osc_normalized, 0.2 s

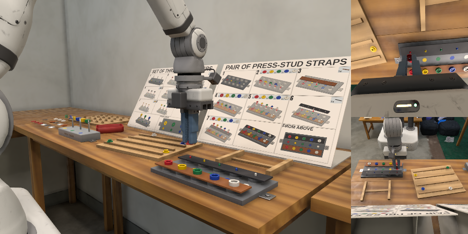R 514 83 70, 0 0 -100, 6 -100 0, 10. Camera 65 -409 212, 63 77 -13, 77 -64 -2

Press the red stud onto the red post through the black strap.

[-0.004, -0.009, -0.002, 0.000, 0.000, 0.000, 0.99]
